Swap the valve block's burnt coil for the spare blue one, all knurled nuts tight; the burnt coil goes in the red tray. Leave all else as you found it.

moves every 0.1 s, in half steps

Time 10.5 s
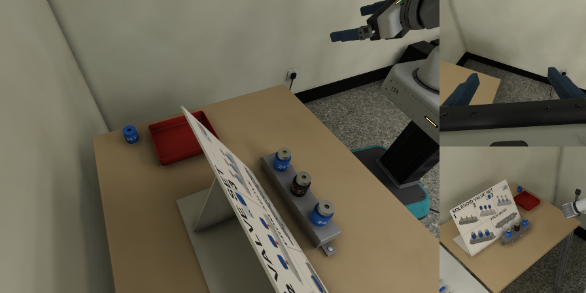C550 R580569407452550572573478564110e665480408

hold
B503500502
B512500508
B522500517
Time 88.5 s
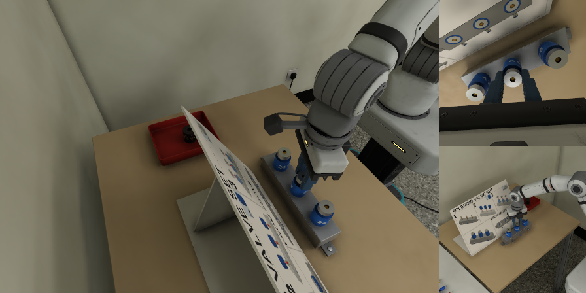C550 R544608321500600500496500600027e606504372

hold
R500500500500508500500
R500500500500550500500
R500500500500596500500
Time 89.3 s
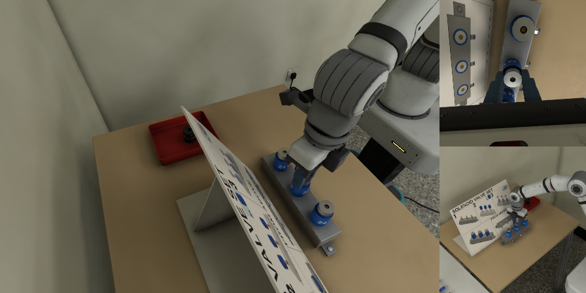C550 R544608321500600500584500554027e606504372

R500500500501618502500
R499500498501618502500
R499500498501618502500
R499500498501618502500
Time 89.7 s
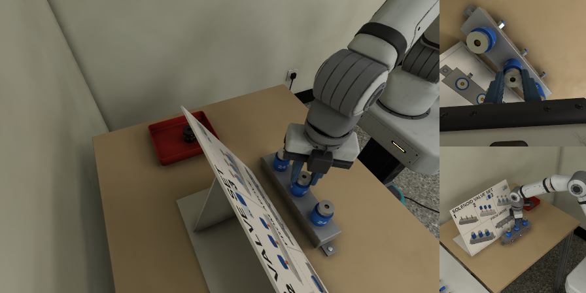C550 R544608321500600500595500468027e606504372

R499500498501618502500
R499500498501620502500
R499500498501620502500
R499500498501618502500
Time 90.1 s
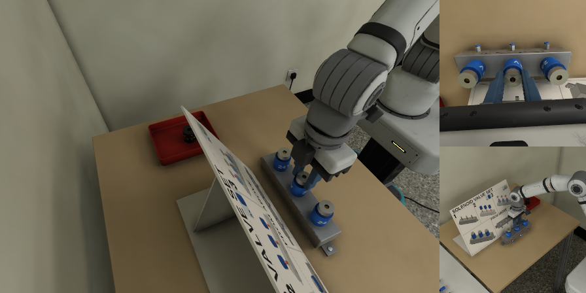C550 R544608321501600500533500406027e606504372

R500500500501618502500
R500500500503618501500
R500500500503618501500
R500500500501618502500
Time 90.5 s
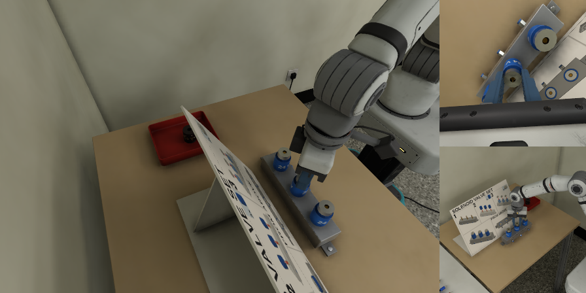C550 R544608320500600500447500415027e606504372

R500500500500618500500
R500500500500610500500
R500500500500570500500
hold
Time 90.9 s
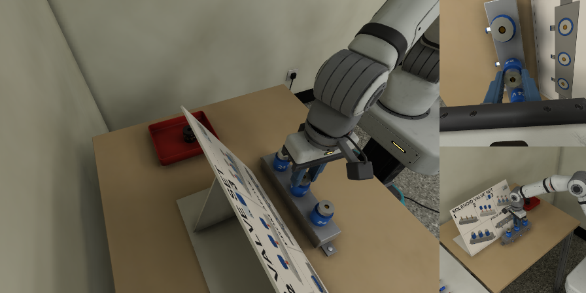C550 R544608320500600500404500473027e606504372

R500500500500504500500
hold
hold
R500500500500500500513
hold
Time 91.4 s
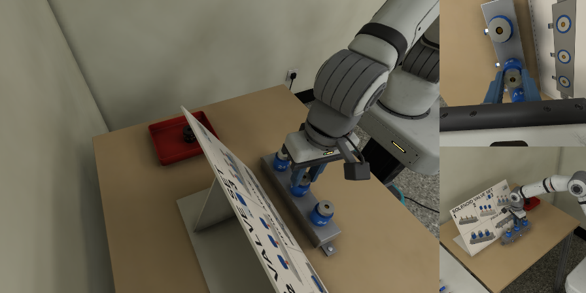C550 R544608320500600500403500475027e606504372

hold
hold
R500500500500492500500
R500500500500450500500
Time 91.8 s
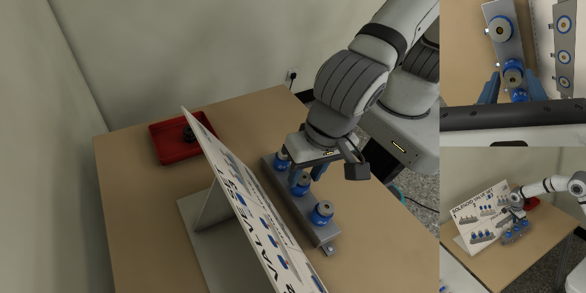C550 R544609320500600500404500472040e606504372

R500500500500406500500
R500498500500386500500
R500498500500382500500
R500500500500382500500
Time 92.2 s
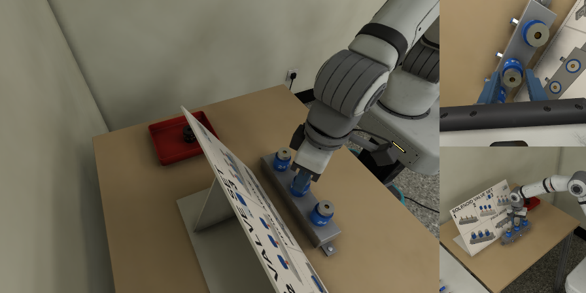C550 R544608320500600500452500412040e606504372

R500500500500382500500
R500500500500382500500
R501500502500382500500
R501500502502382499500
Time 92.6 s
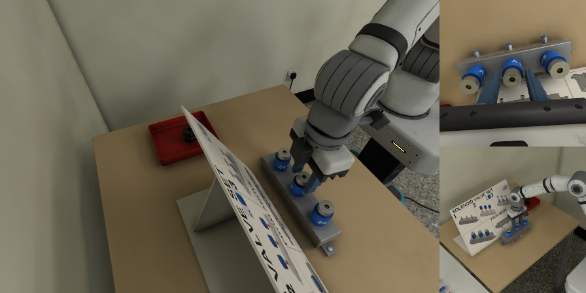C550 R544609320500600500528500404040e606504372

R500500500502382499500
R500500500499382498500
R500498500499382498500
R500498500500382500500
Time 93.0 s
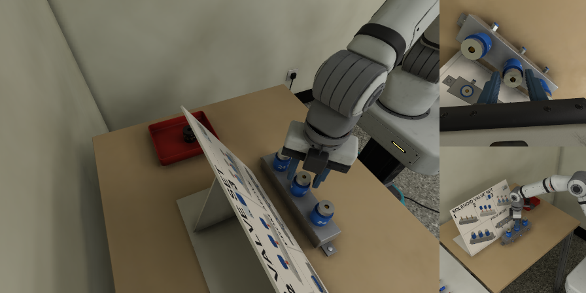C550 R544609321500600500592500462040e606504372

R502500499500382500500
R500500500500382500500
R500500500500382500500
R500500500500382500500
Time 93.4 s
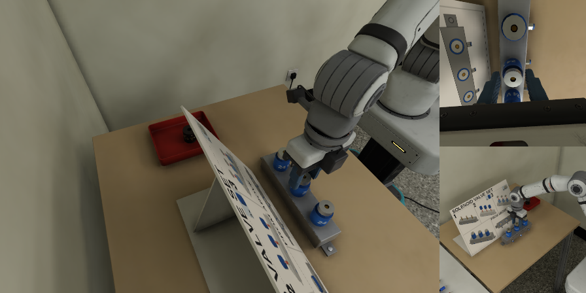C550 R544609320500600500587500549040e606504372

R500500500500384500500
R500498500500384500500
R500498500499382498500
R500500500499382498500
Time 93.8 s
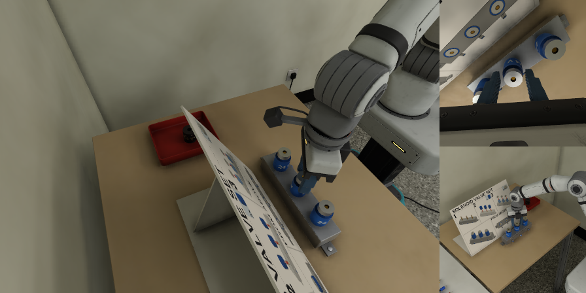C550 R544608320500600500506500600040e606504372

R501500502500390500460
R501500502500432500500
R500498500500476500500
hold
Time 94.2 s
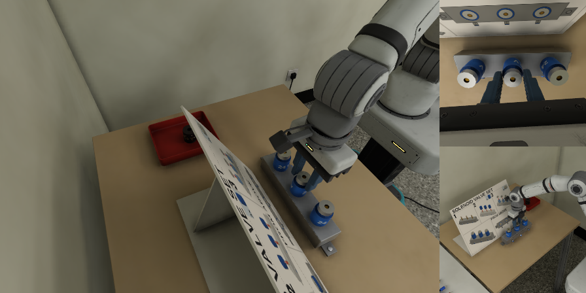C550 R544608320500600500455500589028e606504372

hold
hold
hold
hold
R500500500500548500500
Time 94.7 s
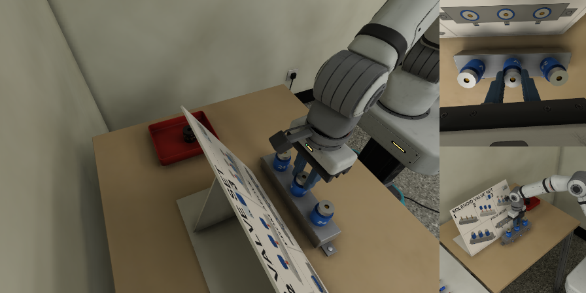C550 R544608320500600501459500591025e606504372

R500500500500594500500
R502500499500610500500
R502500499501612502500
R502500499501612502500
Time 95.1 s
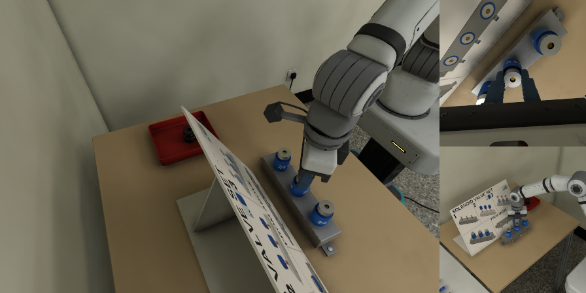C550 R544608321500600500540500592025e606504372

R502500499501612502500
R502500499501612502500
R502500499501612502500
R501500497501612502500
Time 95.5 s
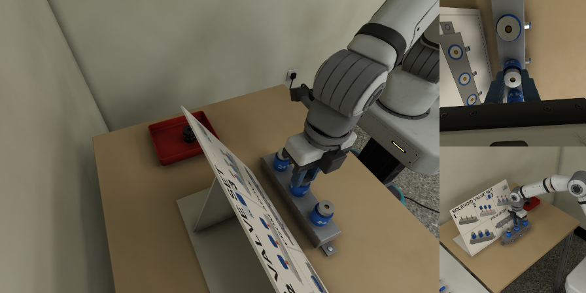C550 R544609321500600500595500530025e606504372

R499500498500612500500
R499500498500612500500
R499500498501612502500
R499500498501612502500
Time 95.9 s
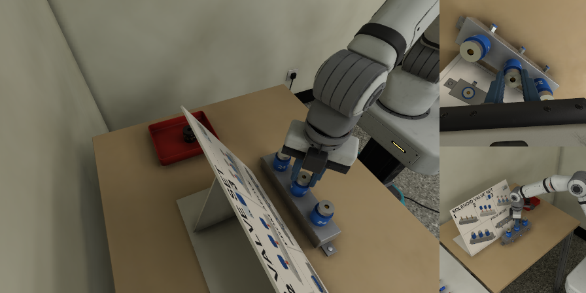C550 R544609321500600500586500449025e606504372

R499500498501612502500
R499500498501612502500
R499500498501612502500
R499500498503612501500
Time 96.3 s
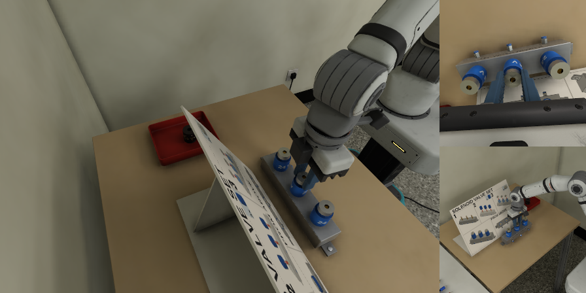C550 R544609321500600500518500402025e606504372

R499500498503612501500
R500500500501612502500
R500500500501612502500
R500500500500612500500
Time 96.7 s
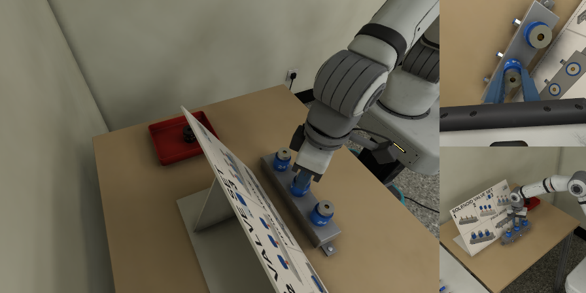C550 R544609320500600500446500416025e606504372

R500500500502610499500
R500500500503608501500
R500500500503602501500
R500500500500590500500
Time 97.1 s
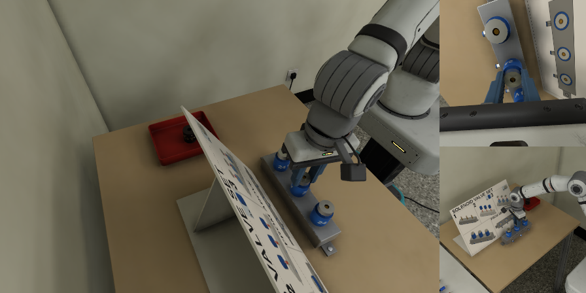C550 R544609320500600500401500488025e606504372

R500500500500578500500
R500500500500564500500
R500500500500550500500
R500500500500530500500
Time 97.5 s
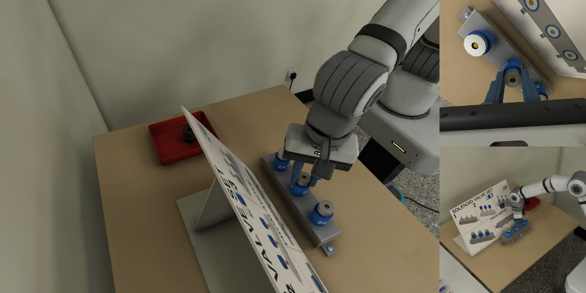C550 R544609320500600500404500527025e606504372

hold
hold
R500500500500506500527
hold
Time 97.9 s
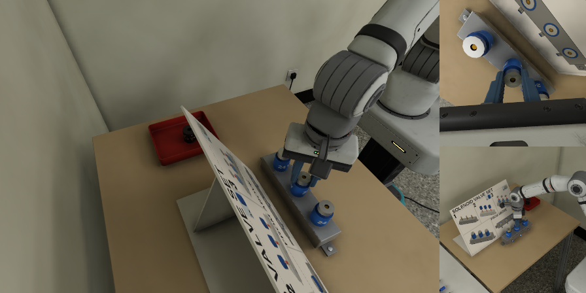C550 R544609320500600500405500531025e606504372

hold
hold
hold
hold
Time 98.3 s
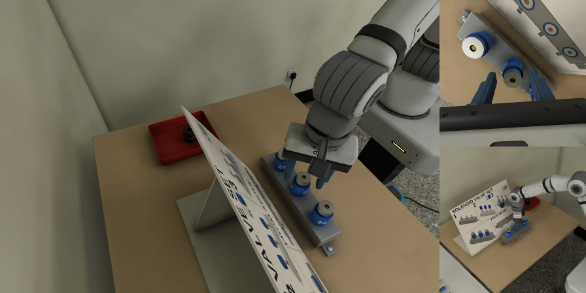C550 R544609320500600500405500533052e606504372

R501496502
R501482502
R503464501499500503528
R508450505495500508500
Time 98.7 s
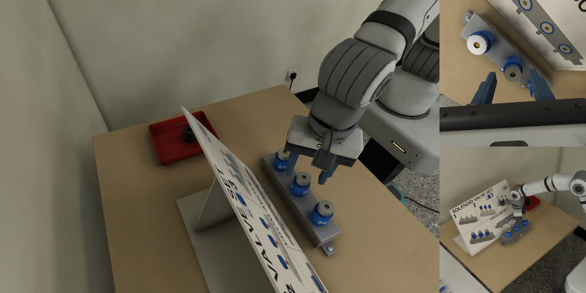C550 R544604321498600499406499533052e608503374

R516446513487500516500
R526448522479500523500
R532452528473500530500
R535456530470500535500
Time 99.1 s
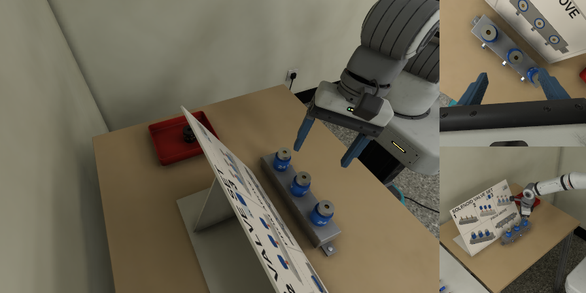C550 R550593325479596482407486534080e623494386

R532460528473500531500
R523470521481498522500
R513480512488500513500
R506492504494500507500
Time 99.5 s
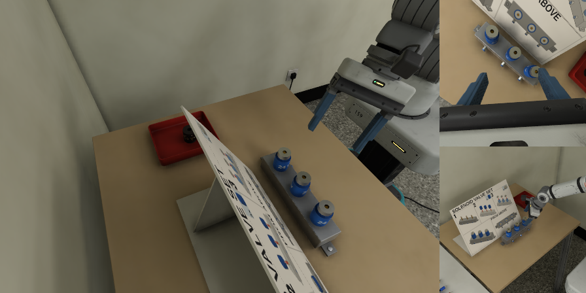C550 R554587329465589471410476536080e637490399

R503498501
hold
hold
hold
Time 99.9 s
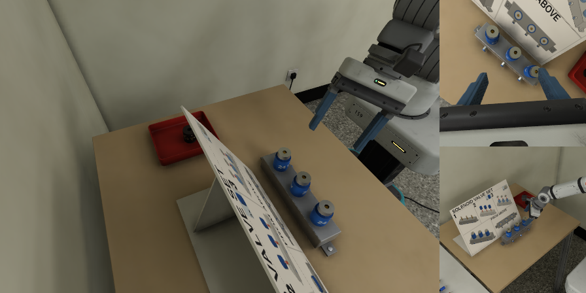C550 R555587329464588470410476536080e638489399

hold
hold
hold
hold
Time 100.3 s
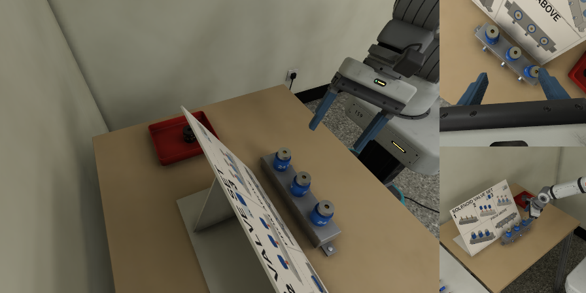C550 R555587329464588470410476536080e638489399

done
